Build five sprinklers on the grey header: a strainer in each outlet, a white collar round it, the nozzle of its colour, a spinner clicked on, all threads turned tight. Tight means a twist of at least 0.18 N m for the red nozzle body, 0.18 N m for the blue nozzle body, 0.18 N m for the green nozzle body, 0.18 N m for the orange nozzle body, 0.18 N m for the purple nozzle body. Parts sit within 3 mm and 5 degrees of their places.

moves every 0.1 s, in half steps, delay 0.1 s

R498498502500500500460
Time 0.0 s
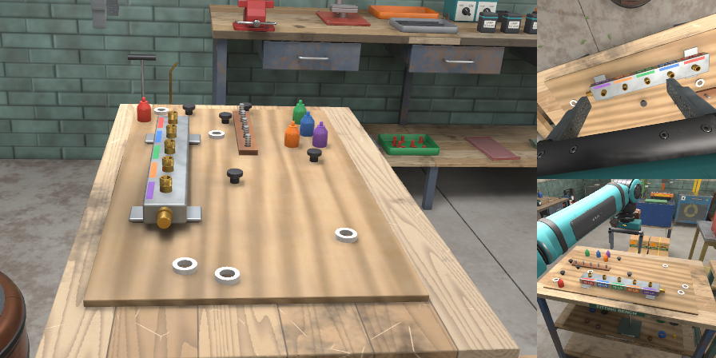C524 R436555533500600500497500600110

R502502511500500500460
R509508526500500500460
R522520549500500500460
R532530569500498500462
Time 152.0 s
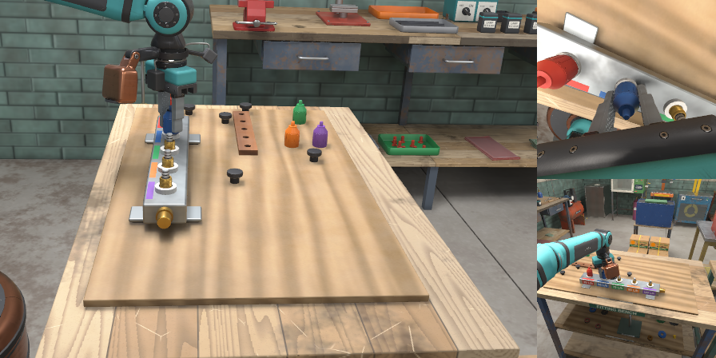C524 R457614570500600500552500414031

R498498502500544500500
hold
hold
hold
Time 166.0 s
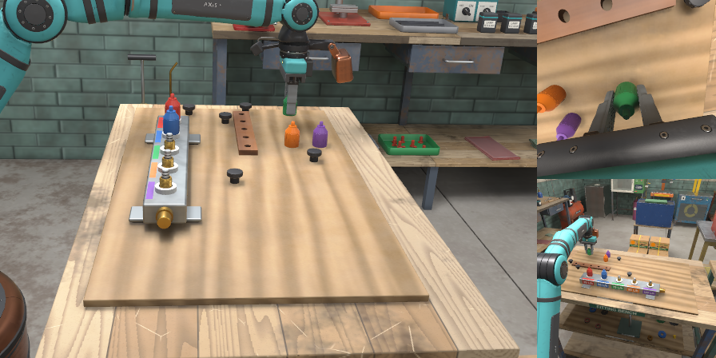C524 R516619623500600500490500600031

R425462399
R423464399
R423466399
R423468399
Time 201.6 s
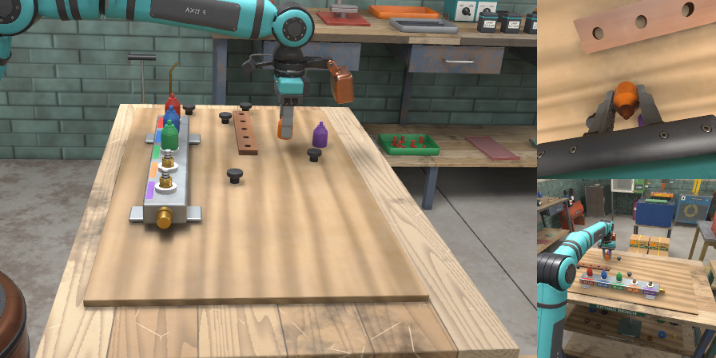C524 R514621589500600500490500600031

R418454404
R418456402
R416460401
R414462401
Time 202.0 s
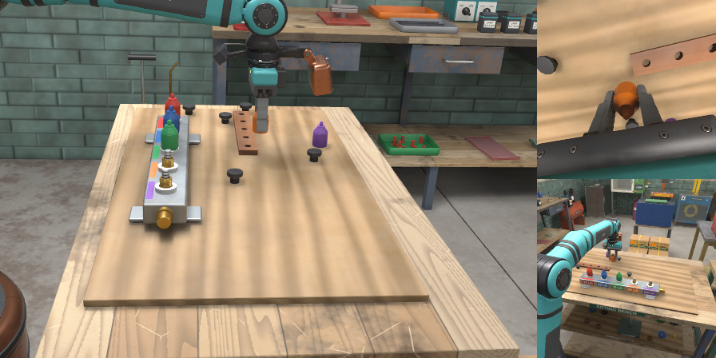C524 R500613572501600500490500600031

R414464401
R414466401
R415470399
R415474399
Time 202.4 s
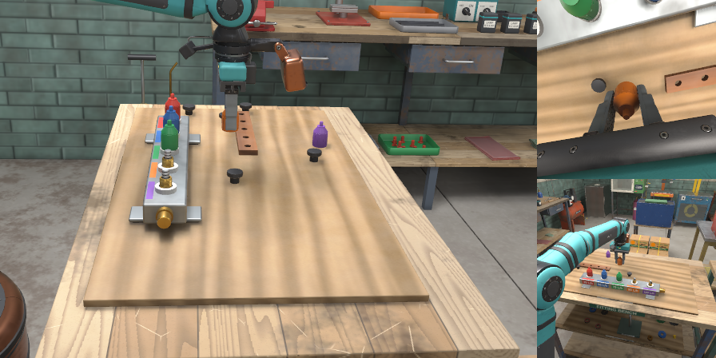C524 R486607555501600500490500600031

R415476399
R418482406
R424488413
R438500430
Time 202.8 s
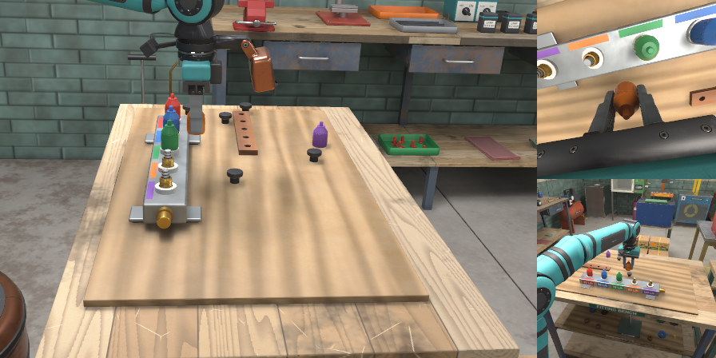C524 R471603537500600501490500600031

R454514449
R471522470
R486520485
R494512497
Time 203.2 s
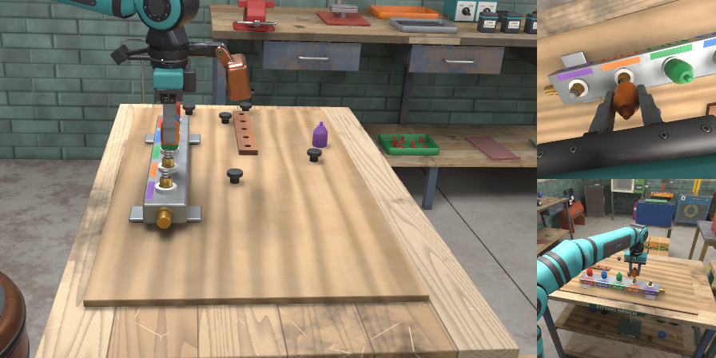C524 R461605526500600500490500600031

hold
hold
R498498502
hold
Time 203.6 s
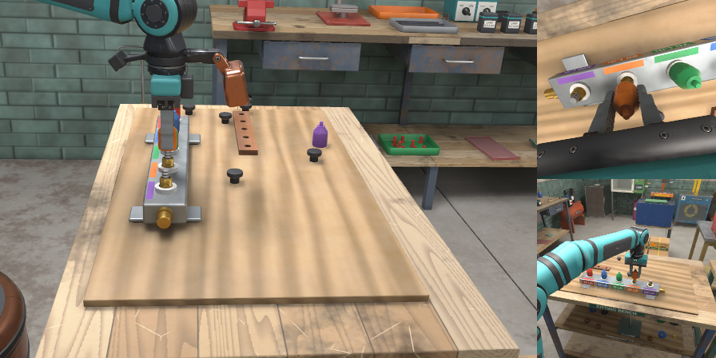C524 R461607526500600500490500600031

hold
hold
hold
R499498504
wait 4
R498502502
R500506502
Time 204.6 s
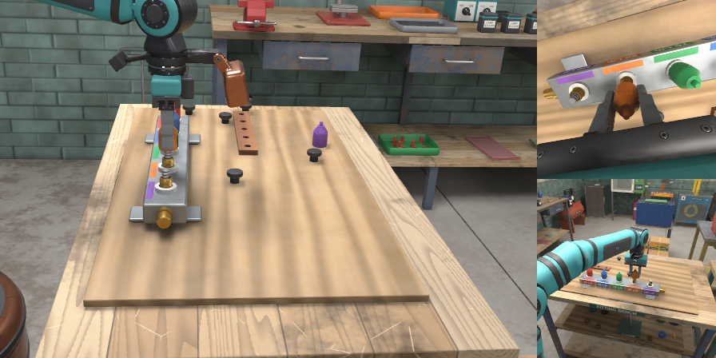C524 R461607526500600500490500600031

R500510502
R500510502
R498510502
R498510502
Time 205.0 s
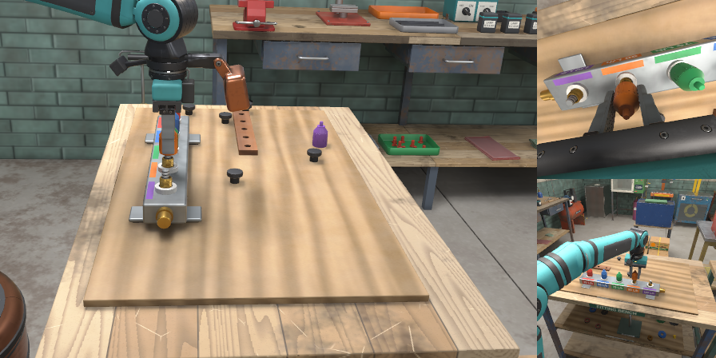C524 R462609526500600500490500600031

R498512502
R498512502
R498512502
R498512502
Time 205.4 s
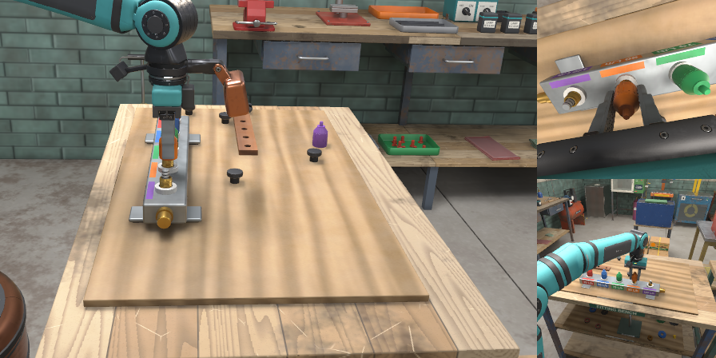C524 R461611526500600500490500600031

R500512502
R500510502
hold
R498498502
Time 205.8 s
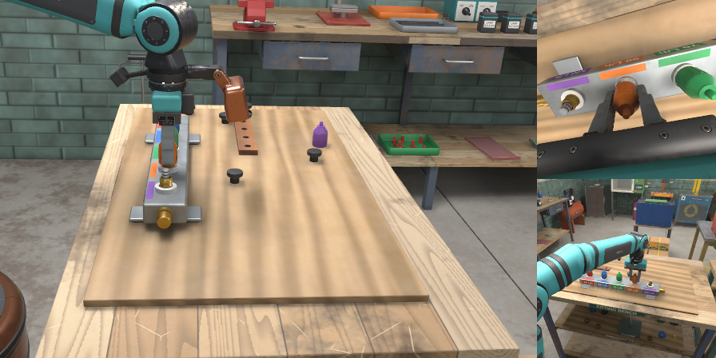C524 R461613526500600500490500600031

hold
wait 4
R500498502500546500500
R500498502500594500500
R500498502500628500500
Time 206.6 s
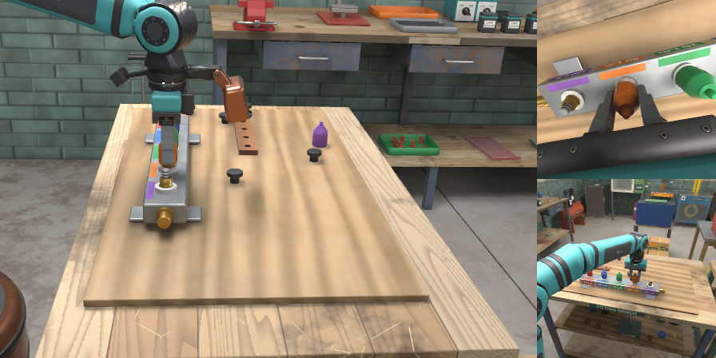C524 R461613526500600500496500600031

R498498502500634500500
R498498502500636500500
R498498502500636500500
R498498502500636500500
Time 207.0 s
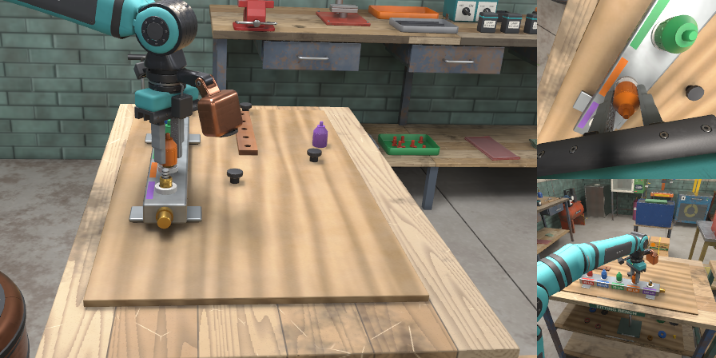C524 R461613526500600500569500573031

R498498502500636500500
R497498504500638500500
R497498504500636500500
R497498504500636500500
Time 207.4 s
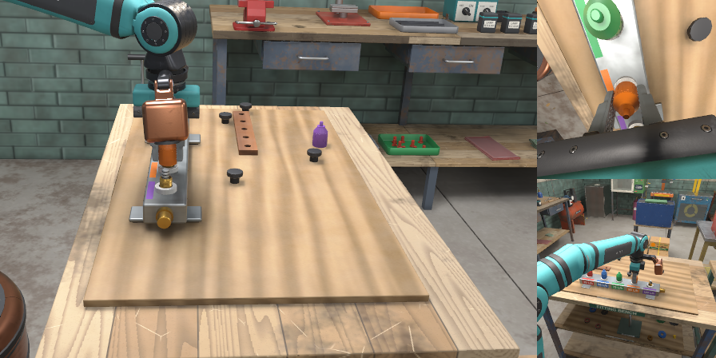C524 R461614526500600500600500498031

R497498504500632500500
R497498504500616500500
R497498504500594500500
R497498504500568500500
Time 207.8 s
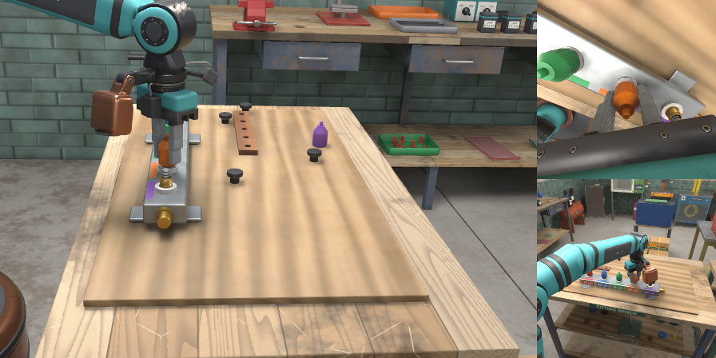C524 R461614526500600500568500427031

R497498504500550500510
R497496504500528500500
R498496502
hold
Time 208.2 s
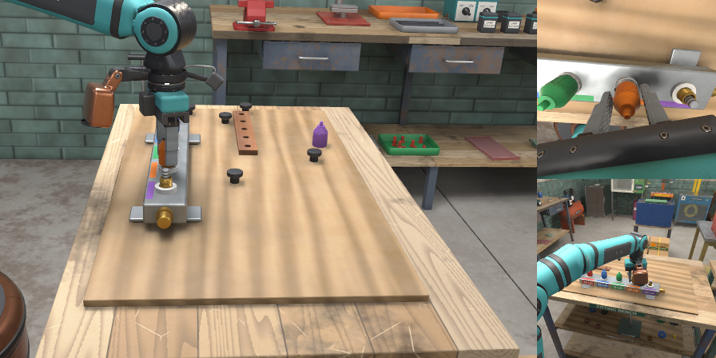C524 R461614526500600500538500408041

R500498500500494500500
R500498502500454500500
R500498502500410500500
R498496502500378500500
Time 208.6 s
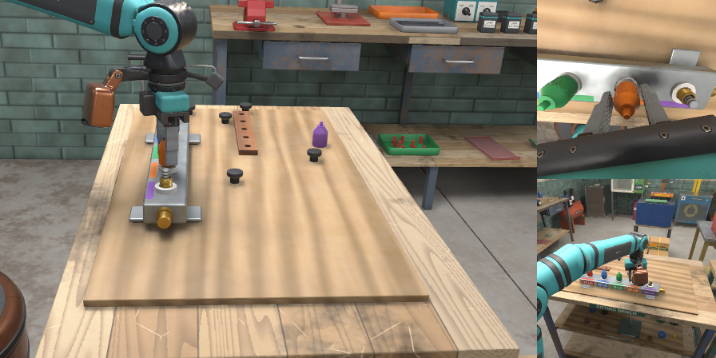C524 R461614526500600500544500410041

R498496502500368500500
R498496502500366500500
R498498502500366500500
R498498502500366498500
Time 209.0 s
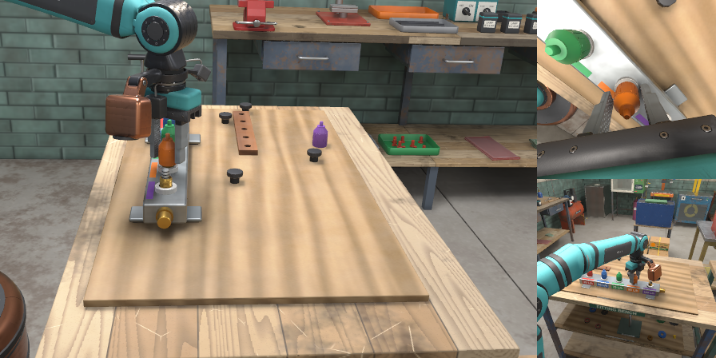C524 R461613526499600500597501476041

R498498502500366498500
R498496502500366498500
R498496502500366500500
R500496502500366500500
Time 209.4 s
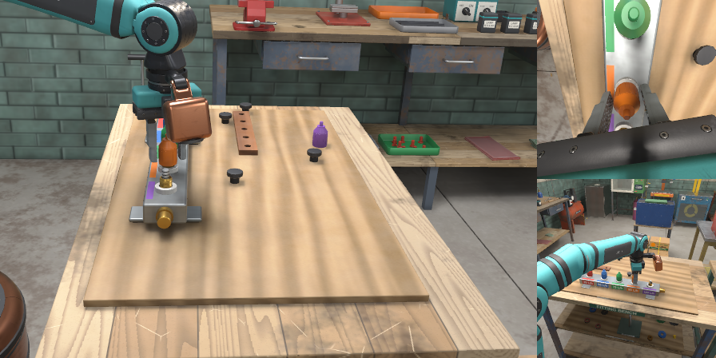C524 R461614526500600500589500546041

R500498500500366500500
R498498500500368498500
R498498500500368498500
R498496502500366498500
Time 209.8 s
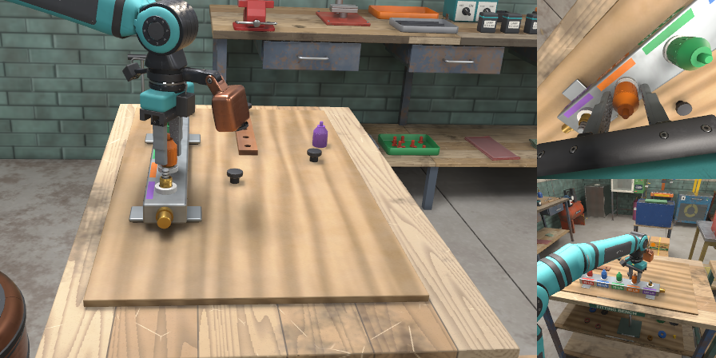C524 R461614526500600500517500599041

R498496502500366500500
R498496502500366500500
R498498502500366500500
R500498502500366500500
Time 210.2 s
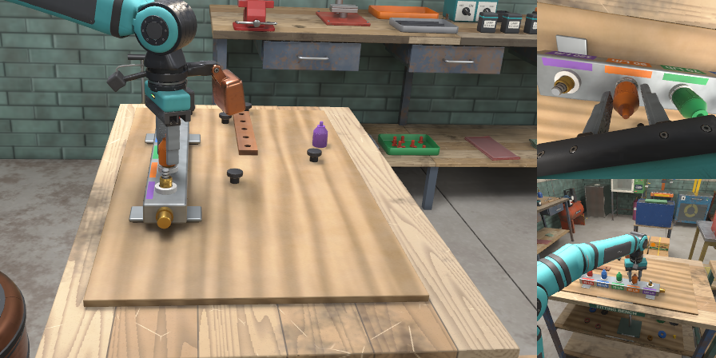C524 R461613526500600500439500579041

R500498502500366500500
R500496502500366502500
R498496500500366502500
R498498500500366502500
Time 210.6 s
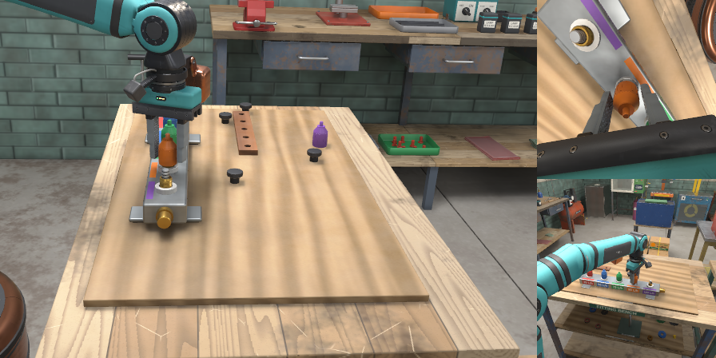C524 R461613526500600500402501519041

R498498500502366500500
R498498502502366500500
R500496502500374500500
R500496502500412500500
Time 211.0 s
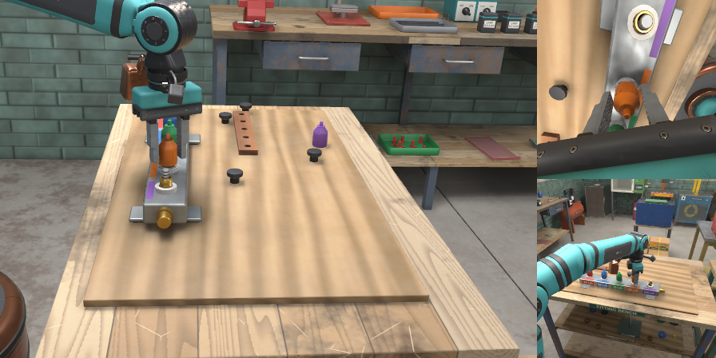C524 R461613526500600501420500441041

hold
R498498502
R498498502498498500485
R498498502498500500500
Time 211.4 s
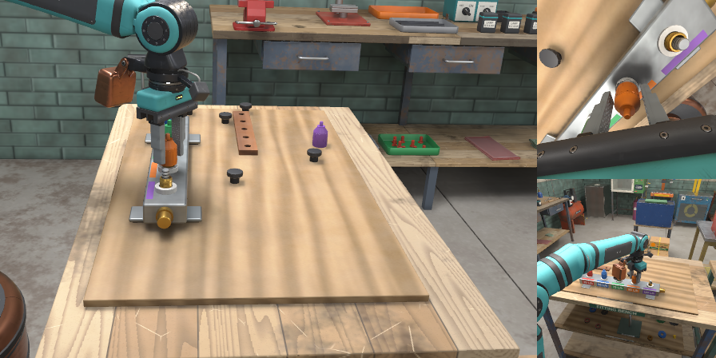C524 R462613526500600501448501414041

hold
hold
R498498502500508500495
R498498502500548500500
R497498504500592500500
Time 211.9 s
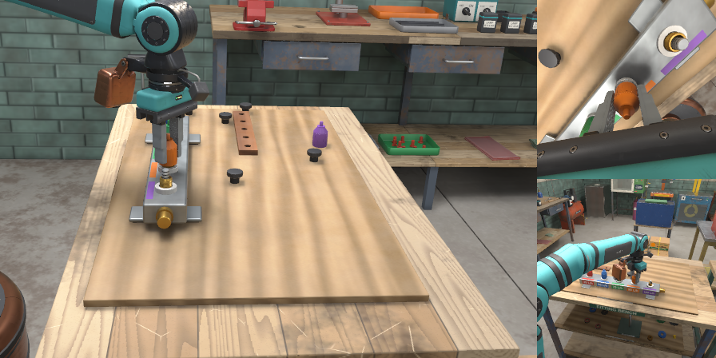C524 R461613526500600500447500415031

R497498504500622500500
R497498504500632500500
R497498504500636500500
R499498504500636500500
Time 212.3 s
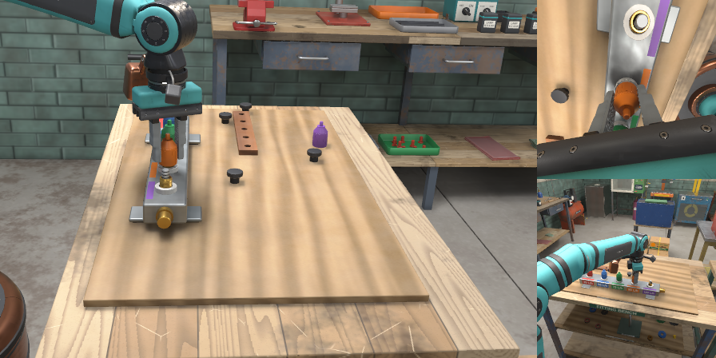C524 R461613526500600500407500463031

R499498504500636500500
R499498504500636500500
R499498504500636500500
R499498504500636500500
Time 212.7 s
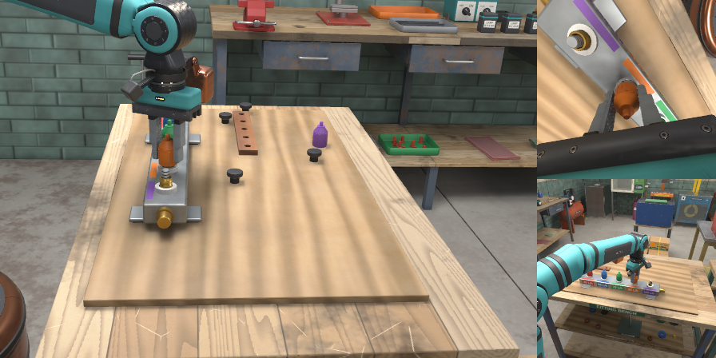C524 R461613526500600500410500544031

R499498504500636500500
R500498502500638500500
R500498502500638500500
R502498502500636500500
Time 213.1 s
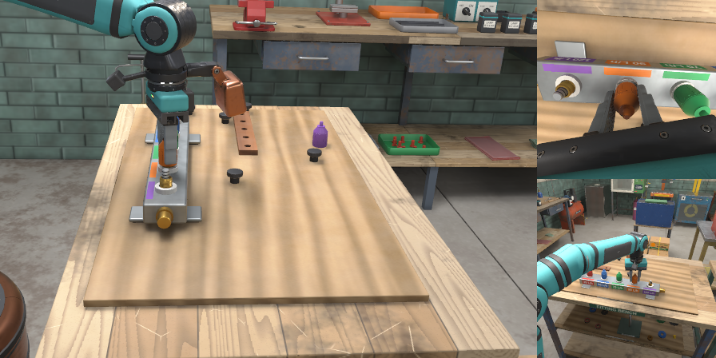C524 R461613526500600500472500596031

R502498502500636500500
R502498502500636500500
R502498502500636500500
R500498502500636500500
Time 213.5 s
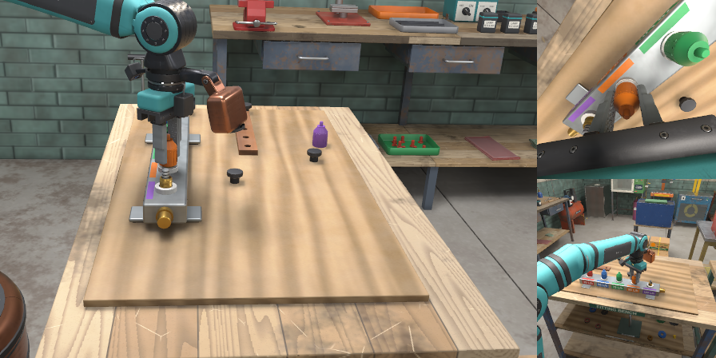C524 R461613526500600500553500585031

R500498502500636500500
R500498502500636500500
R500498500500636500500
R500498500500636500500
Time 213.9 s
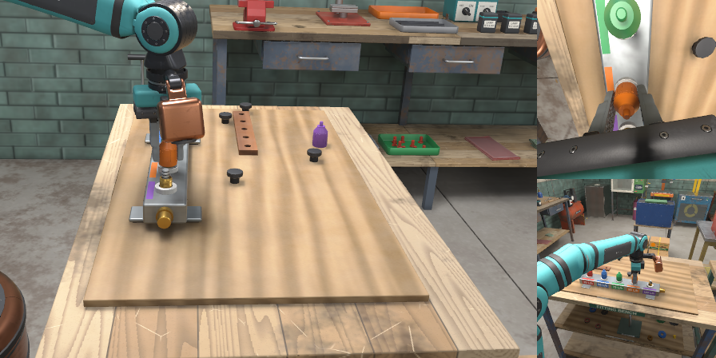C524 R461614526500600500598500518031

R500498500500638500500
R500498500500638500500
R498498502500636500500
R498498502500628500500
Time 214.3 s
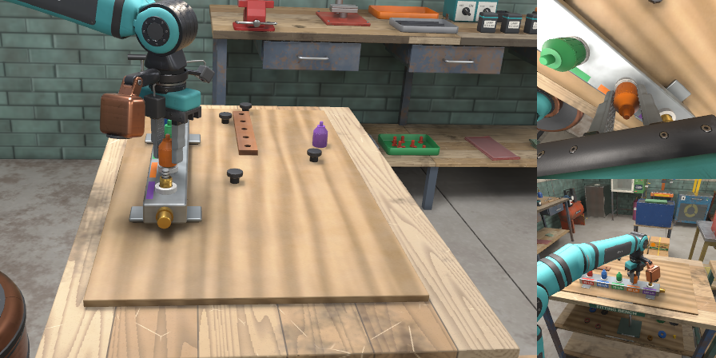C524 R461614526500600500579500439031

R498496502500590500500
hold
hold
R498496502500502500500
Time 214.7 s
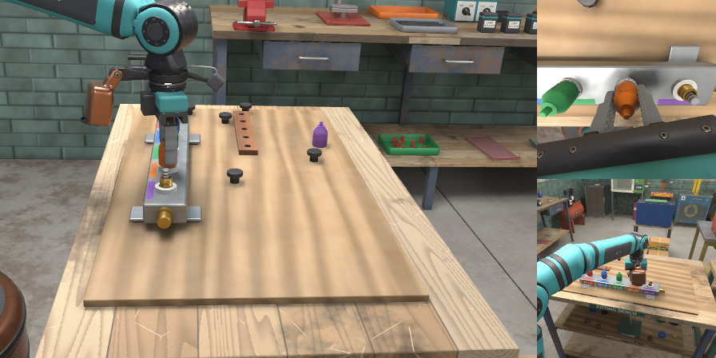C524 R461614526500600500531500405031

hold
hold
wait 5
R498496502500500500510
hold
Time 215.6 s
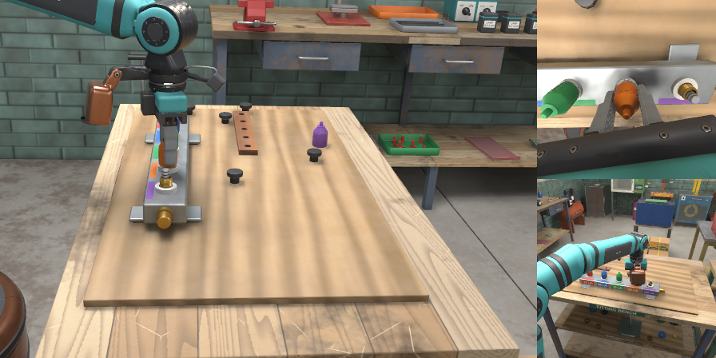C524 R461614526500600500530500405035

R498496502
hold
R498498502500476500500
R498498502500430500500
R498498502500390500500
